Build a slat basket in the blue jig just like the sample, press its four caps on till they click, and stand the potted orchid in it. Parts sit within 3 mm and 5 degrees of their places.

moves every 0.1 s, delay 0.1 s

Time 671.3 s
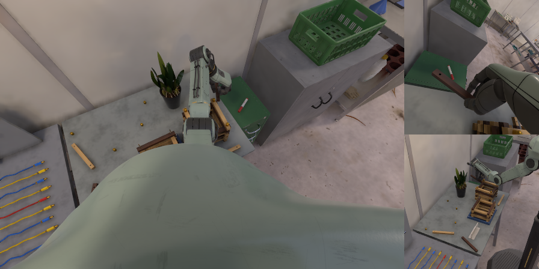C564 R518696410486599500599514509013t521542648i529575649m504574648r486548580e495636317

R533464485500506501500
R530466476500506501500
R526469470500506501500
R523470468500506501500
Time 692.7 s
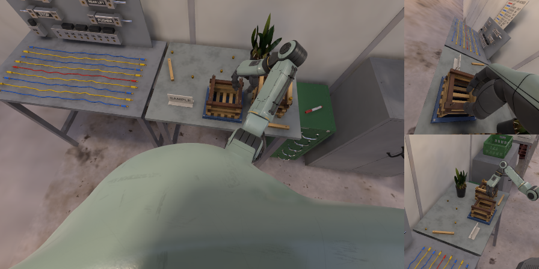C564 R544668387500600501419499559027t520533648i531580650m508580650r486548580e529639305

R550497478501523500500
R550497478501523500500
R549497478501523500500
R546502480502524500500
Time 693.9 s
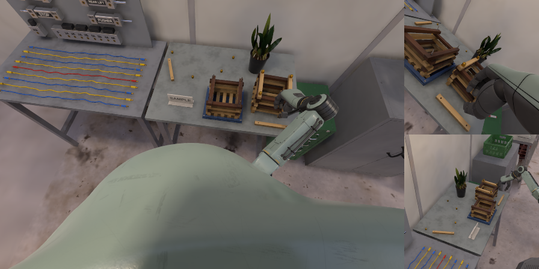C564 R586685370500600507495493600027t520533648i531580650m508580650r486548580e532652280

R498534500501509499500
R498534501501509499500
R498533500501509500500
R499527500500507500500
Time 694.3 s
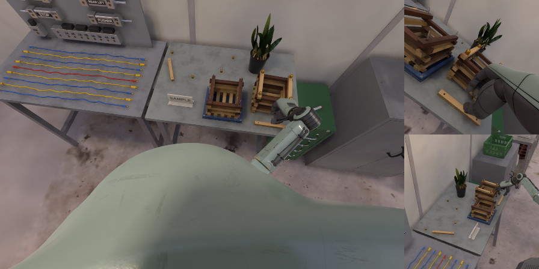C564 R586700370500600508509492599027t520533648i531580650m508580650r486548580e527655276

R498520500500505499500
R499510501501503499500
hold
hold
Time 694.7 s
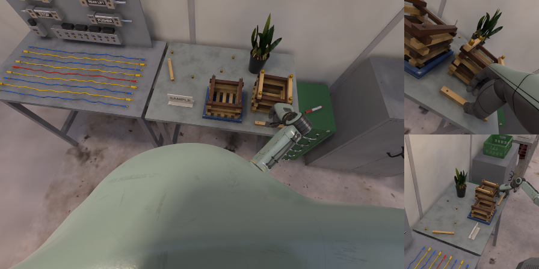C564 R586707370501600509516491598027t520533648i531580650m508580650r486548580e524657274

hold
hold
R501511500
R501521500
R501522500
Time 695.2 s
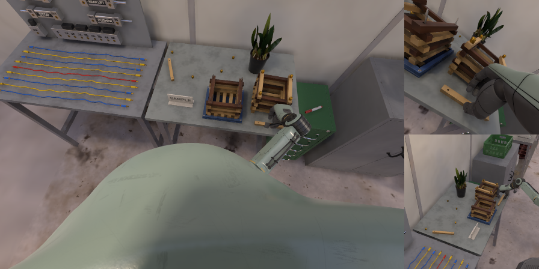C564 R586710370501600509515491598027t520533648i531580650m508580650r486548580e524657274

R501518500
R500511500
hold
hold
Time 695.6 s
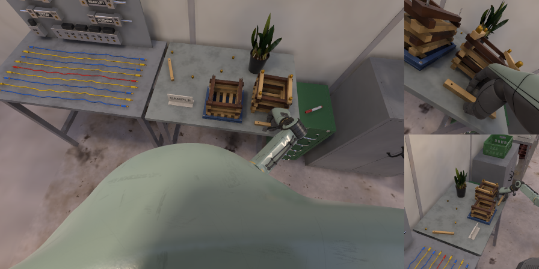C564 R586716370501600509515491598028t520533648i531580650m508580650r486548580e524657274

hold
Rt500500501
Rt500499500i497496500m498495500
Rt500508501i497492498m498492497
Rt501515498i498492498m498492497
Rt501517496i499492497m499492496
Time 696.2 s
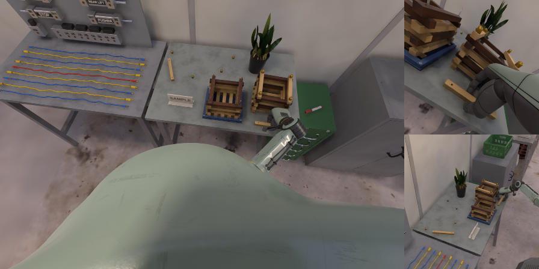C564 R586716370501600509515491598023t520534649i529576650m507576649r486548580e524657274

Rt501517495i499492497m499492496
Rt500518494
hold
Rm500492496
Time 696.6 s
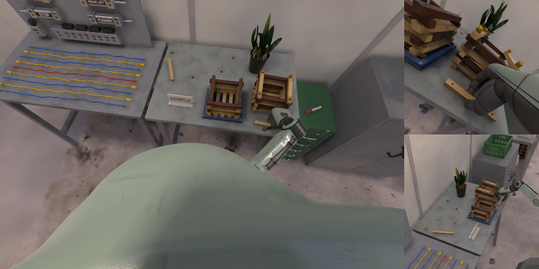C564 R586716370501600509515491598013t520540648i528573648m505572647r486548580e524657274

Rt500518494
hold
hold
R499487499
R495474498499499500500
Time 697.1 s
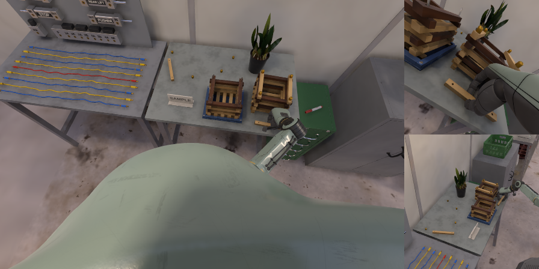C564 R586717370501600509515491598013t519540648i528573648m504572647r486548580e524657274

R482469495
R467471492499499500500
R460472490
R458474490499498501500
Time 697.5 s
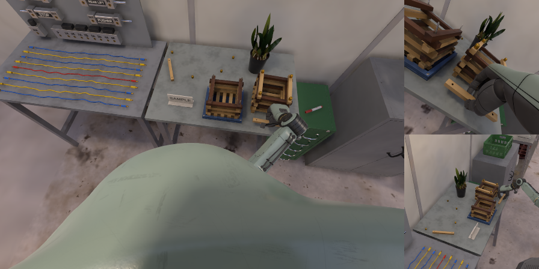C564 R578704367502600508514492599013t519540648i528573648m504571646r486548580e519659270

R458475492
R458474495499498501500
R458473500498498501500
R458473505498498501500
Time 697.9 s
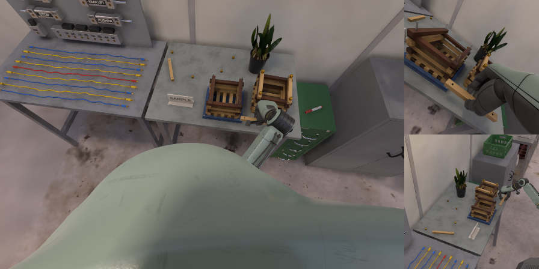C564 R560693364501600507512492599013t519540648i528573648m504571646r486548580e510663264

R459473511499498501500
R461473516499498502500
R464473522499498502500
R466474526499498501500
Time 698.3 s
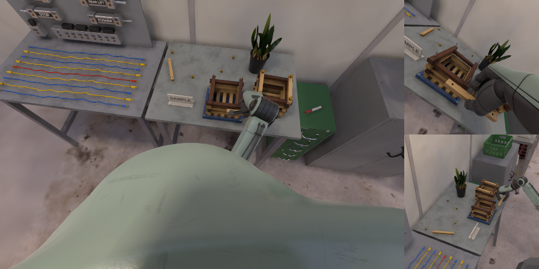C564 R543681368500600506510494599013t519540648i528573648m504571646r486548580e507663266

R467474528499498501500
R468476527499498501500
R472487524
R478499519500499500500
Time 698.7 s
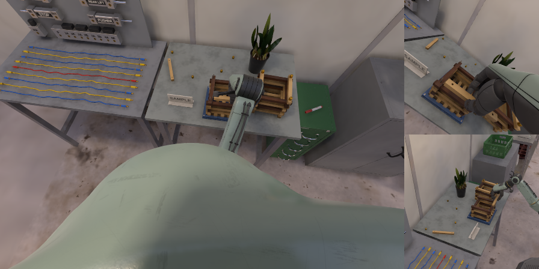C564 R529671377500600504508496600013t519540648i528573648m504571646r486548580e506660278

R487508510
R495510504
R499508500500499501500
hold
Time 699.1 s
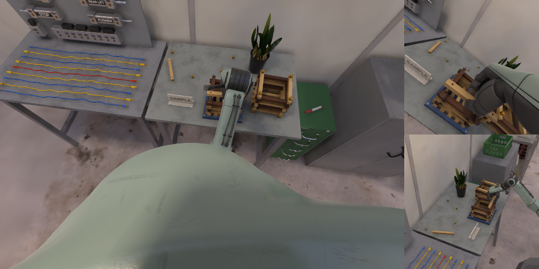C564 R521671384500600503507497600012t519540648i528573648m504571646r486548580e505659280

R501500500
hold
hold
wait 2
R499505501500501501500
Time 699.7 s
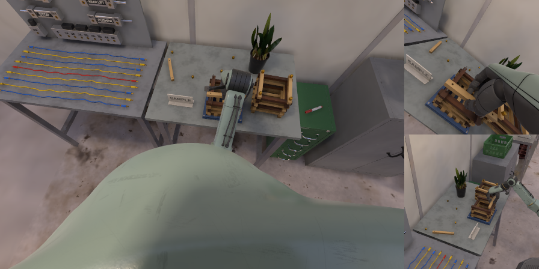C564 R521673384499600503506497600012t519540648i528573648m504571646r486548580e505659280

R499510501500501502500
R499511500
R500509500
R500507500
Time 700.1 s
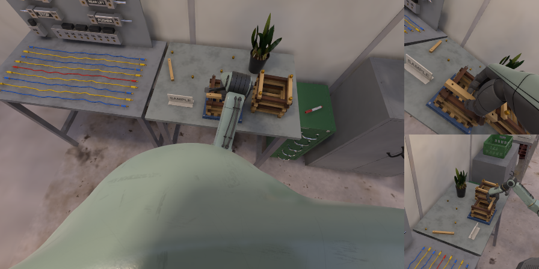C564 R521676384497600503507497600013t519540648i528573648m504571646r486548580e504659279

R500506500
R500504500
hold
hold
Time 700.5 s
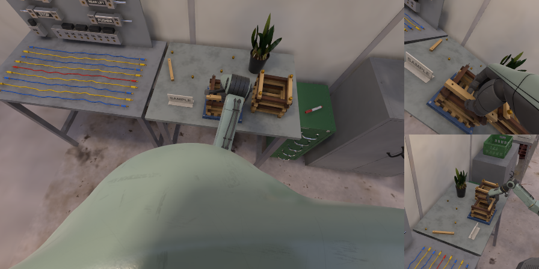C564 R521679385497600503507497600012t519540648i528573648m504571646r486548580e504660278

hold
R500505500
R500510500
R500510500
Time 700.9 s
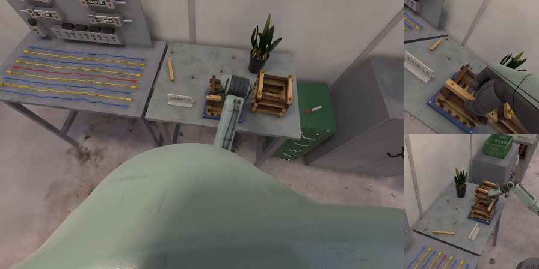C564 R521680385497600503507497600013t519540648i528573648m504571646r486548580e504660277

R500507500
R500504499
hold
R500500500
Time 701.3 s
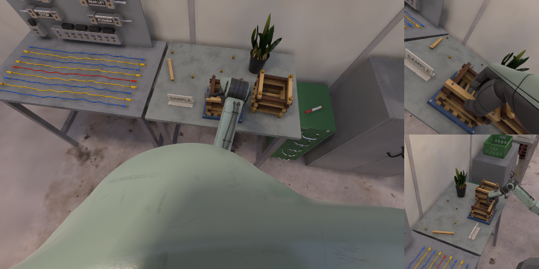C564 R521683384497600503507497600012t519540648i528573648m504571646r486548580e504660276

hold
Rt500514496i500494498m501494497
Rt500505499i500498499m500498499
Rt500499500i500501500m500501500
hold
Rt500499500i500501500m500501500
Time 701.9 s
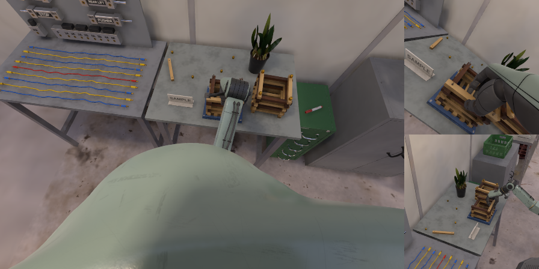C564 R521683385497600503507497600014t519539649i528573648m504572647r486548580e504660276

Ri500501500m500501500
Rt500498499i500503500m499503500
Rt500491499i500508500m500508501
Rt500490500i502509501m502510502
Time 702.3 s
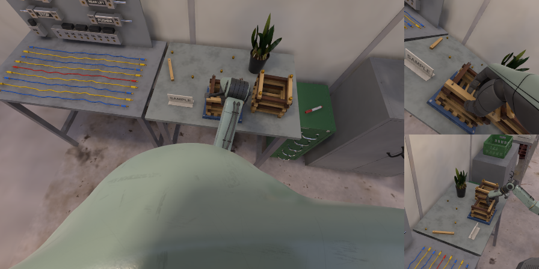C564 R521683385497600503507497600017t519538649i528575649m504574647r486548580e504660276

Rt500493500m503508502
Ri502502501m503504502
Rm502501501
hold
